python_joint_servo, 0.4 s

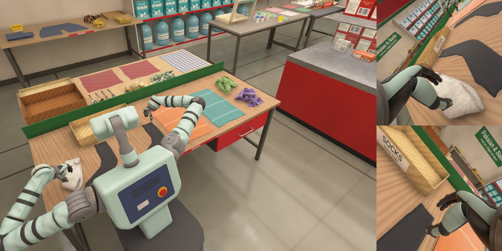R joints 98 94 -85 105 -119 55 -151, 602 -370 847, 0 0 -100, 100 0 0, 50, tips 13 8 105, 17 71 105, 4 71 106. L joints 29 73 -3 135 92 -76 38, 465 224 834, 9 -8 -99, -77 63 -12, 45, tips 13 -12 104, 18 -68 105, 4 -70 105. Torso joints 111. Base. Camera -524 226 1814, 59 -50 -64, -65 -76 0
right.servo_j([1.707, 1.649, -1.491, 1.839, -2.081, 0.958, -2.633])
right.gripper.move(0.050)
right.move_thumb(0.013, 0.008, 0.105)
right.move_index(0.017, 0.071, 0.105)
right.move_middle(0.004, 0.071, 0.106)
left.servo_j([0.505, 1.273, -0.052, 2.364, 1.610, -1.326, 0.655])
left.gripper.move(0.045)
left.move_thumb(0.013, -0.012, 0.104)
left.move_index(0.018, -0.068, 0.105)
left.move_middle(0.004, -0.070, 0.105)
torso.move(0.111)
base.move(0.000, 0.000, 0.000)

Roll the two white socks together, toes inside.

right.servo_j([1.707, 1.648, -1.491, 1.838, -2.082, 0.959, -2.633])
right.move_index(0.017, 0.070, 0.105)
left.servo_j([0.302, 1.174, 0.082, 2.311, 1.726, -1.198, 0.201])
left.gripper.move(0.047)
left.move_thumb(0.013, -0.010, 0.105)
left.move_index(0.018, -0.069, 0.105)
left.move_middle(0.004, -0.069, 0.105)
